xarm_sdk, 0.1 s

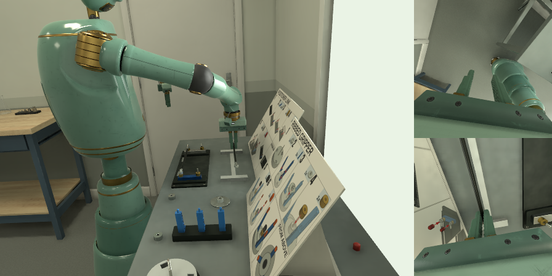R 503 -82 61, 1 0 -100, -95 30 -1, 6. L 301 422 172, 0 0 -100, 0 -100 0, 40. Base. Camera 126 -1168 508, 22 92 -33, 96 -26 -8
right.set_servo_cartesian([502.7, -81.9, 61.3, -179.5, 0.1, -107.6])
right.set_gripper_position(45)
left.set_servo_cartesian([301.0, 422.1, 172.0, -179.9, -0.1, -0.1])
left.set_gripper_position(311)
base.move(0.0, 0.0, 0.0)

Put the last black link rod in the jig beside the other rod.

right.set_servo_cartesian([457.6, -68.2, 88.9, -179.9, -0.2, -107.6])
right.set_gripper_position(0)
left.set_servo_cartesian([300.7, 422.1, 172.3, -179.9, -0.2, -0.1])
